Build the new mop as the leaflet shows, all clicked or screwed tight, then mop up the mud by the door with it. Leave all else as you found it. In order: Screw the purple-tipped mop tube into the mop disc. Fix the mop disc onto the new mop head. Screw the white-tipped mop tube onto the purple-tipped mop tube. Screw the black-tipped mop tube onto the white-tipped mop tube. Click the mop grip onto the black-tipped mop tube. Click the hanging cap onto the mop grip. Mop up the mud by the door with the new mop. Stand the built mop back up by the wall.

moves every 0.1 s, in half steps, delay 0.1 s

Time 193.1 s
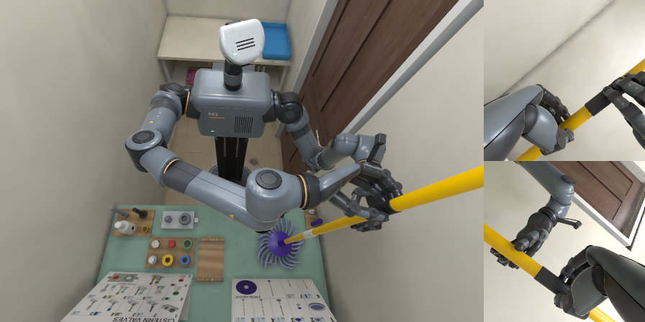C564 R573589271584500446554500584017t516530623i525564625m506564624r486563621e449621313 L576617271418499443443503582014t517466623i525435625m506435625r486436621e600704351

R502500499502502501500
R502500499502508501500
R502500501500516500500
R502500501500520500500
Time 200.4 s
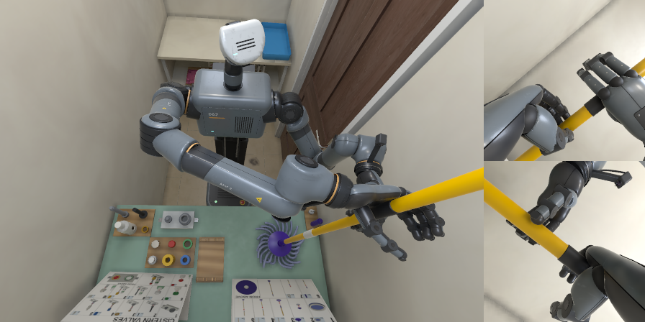C564 R582591256552500415585500552046t517511623i526574625m506574625r485574621e458610319 L576617271418499443443503582014t517466623i525435625m506435625r486436621e600704350

Rt501485501i499483496m500484494r501484495
Rt500488499i499483495m500484493r501484494
Ri499484493m500486491r501485492
Ri499485492m500486491r501486491
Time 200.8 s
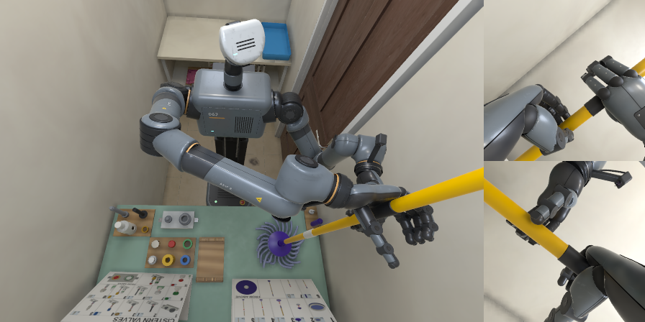C564 R582591256552500415585500552044t517493624i524554620m506555618r487554615e458610319 L576617271418499443443503582014t517466623i525435625m506435625r486436621e600704350

Ri499485491m500487490r501487490
Ri499487490m500488489r501488490 Lt510452466i497533483m500518491r500507498
Ri499491492m500489488r501489489
Ri500495494m500490488r501490488
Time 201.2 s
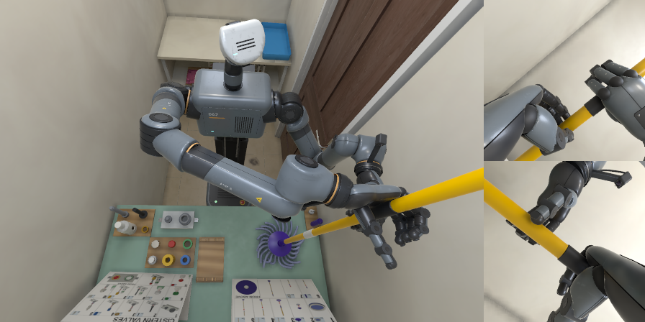C564 R582591256552500415585500552028t517490623i523534607m506536602r488535600e458610319 L576617271418499443443503582014t517466623i525435625m506435625r486436621e600704350

Ri500498495m500492487r501491488
Ri500498495m500494488r500492487
Ri500501497m500502496r500500495
Ri500499495m500500493r500498491
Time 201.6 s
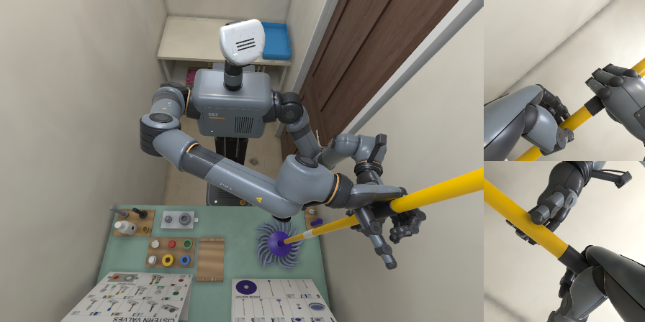C564 R582591256552500415585500552023t517490623i523531600m506529588r489526586e458610319 L576617271418499443443503582014t517466623i525435625m506435625r486436621e600704350

Ri500499495m500500493r500499492
Ri500498494m500499492r500498491
Ri500499494m500501494r500500493
Ri500499495m500502495r500501495
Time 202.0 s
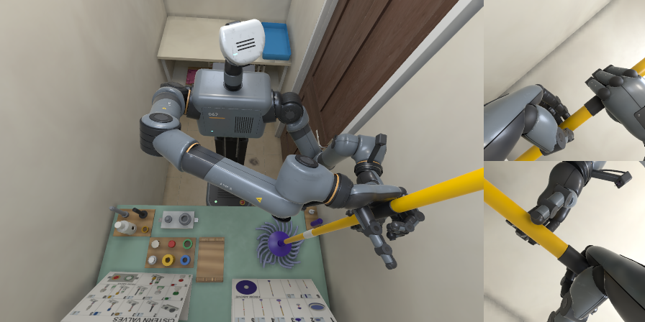C564 R582591256552500415585500552023t517490623i523530593m506529579r488525576e458610319 L576617271418499443443503582014t517466623i525435625m506435625r486436621e600704350

Ri500500495m500502495r500502495
Ri500500495m500502495r500502496
Ri500500495m500503496r500503496
Ri500501495m500503496r500503496
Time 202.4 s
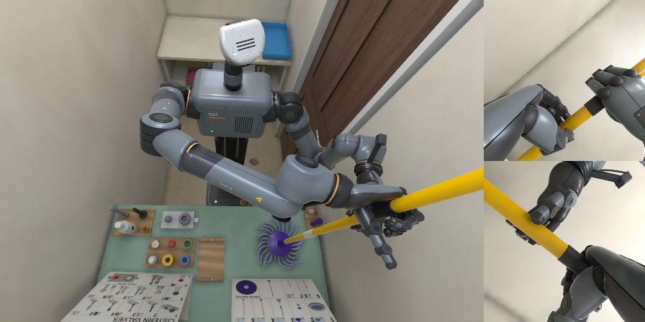C564 R582591256552500415585500552024t517490623i523530587m506532574r488527571e458610319 L576617271418499443443503582014t517466623i525435625m506435625r486436621e600704350

Ri500501495m500503496r500503496
Ri500501495m500503496r500503496
Ri500501495m500503496r500503496
Ri500502496m500504497r500503496
Ri500502496m500504497r500503496
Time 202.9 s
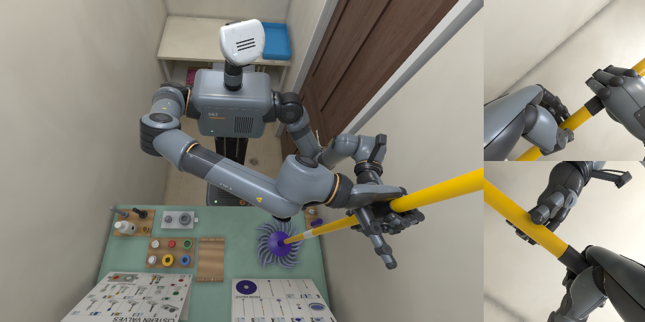C564 R582591256552500415585500552028t517490623i523532578m506538567r487534563e458610319 L576617271418499443443503582014t517466623i525435625m506435625r486436621e600704350

Ri500502496m500504497r500503496
Ri500502495m500503496r500503496
Ri500502496m500503496r500504497
Ri500502496m500503496
Ri500503496r500504497
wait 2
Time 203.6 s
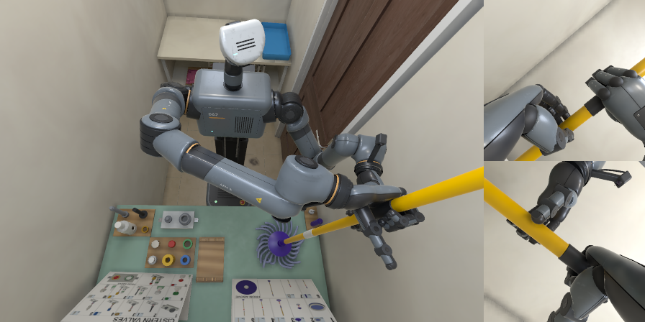C564 R582591256552500415585499552031t517490623i524536570m506539566r487536561e458610319 L576617271418499443443503582014t517466623i525435625m506435625r486436621e600704351

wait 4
R499498502
hold
hold
L496498499t508460478i498526489m500513494r500505498
L494496498498502499500t502485495i499509497m500505498r500502500
L494494500t500501500i500499500m500499500r500499500
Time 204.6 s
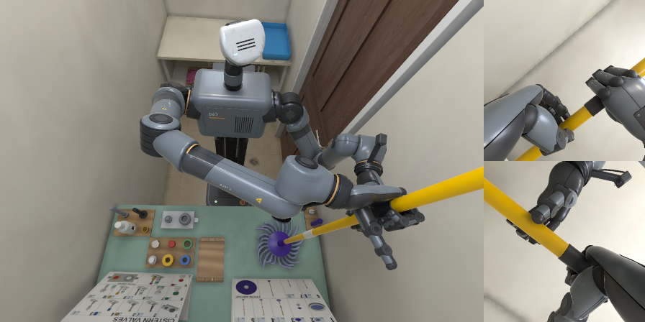C564 R582591255552500415585499552031t517490623i524537569m506539566r487536561e458610318 L576616270417499444444503583015t517466623i525434625m506434625r486436621e600704350

Lt500501500i500499500m500499500r500499500
Lt500501500i500499500m500498500r500498500
L499498504t500501500i500498500m500498500r500497500
R499500502 L517508512t500506500i500495500m500495500r499494500
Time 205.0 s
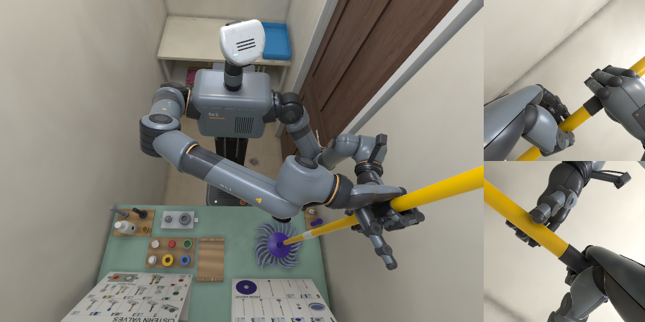C564 R582591256553500415585499553031t517490623i524537569m506539566r487536560e458610319 L575616271417499444444504583020t517469623i525432625m506432625r486433621e600703350

L535516521502500501500t500514500i501490499m500491499r499489500
L544522526503500503500t500514500i501490499m500490499r499489500
L542522526504500501500i500495499m500494499r499494500
L526514516504500501500t500504500m500499500r500499500
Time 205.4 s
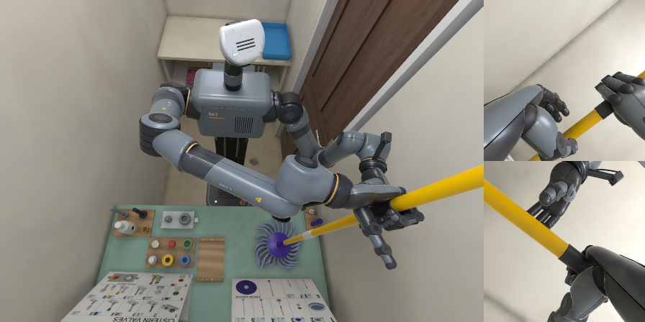C564 R582591256552500415585499552031t517490623i524537569m506539566r487536560e458610319 L584620275417499444444502583044t517483623i526422624m506422624r485422621e600706356

L508504507i500501500
Lr500501500
hold
hold
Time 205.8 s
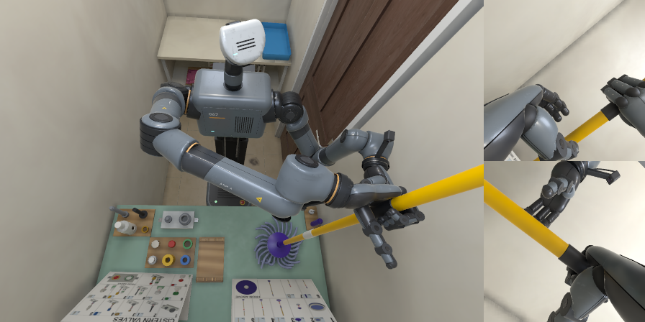C564 R582591256552500415585499552031t517490623i524537569m506539566r487536560e458610319 L585621276417500444444501583044t517484623i526423624m506423625r485422621e600707356

hold
R502468501 L503536478497498491500
R501436498 L503572455496498480500
R497414495 L504590445494496477500
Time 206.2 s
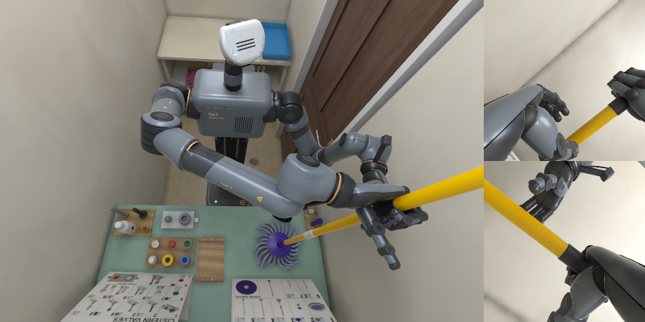C564 R582585255552500415585499552031t517490623i524537569m506539566r487536560e461607321 L585628271418505443444506582044t517484623i526423624m506423625r485423621e598710359

R497416497 L502590446494496477500
R494416498 L502588446495496475500
R491422501 L501586448496496474500
R474450515502500501500 L502586446496496474500
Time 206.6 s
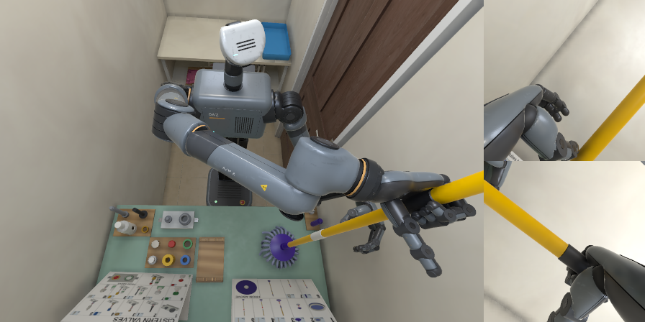C564 R582570254552500415585499552031t517490623i524537569m506539566r487536560e467603325 L586646261421515441444518581044t517484623i526423624m506423625r485423621e594713364

R456480528 L502586444496496474500
R440496532502498501500 L499584443496496472500
R436498531 L497582443497496470500
R438498531504496501500 L500580439497496468500
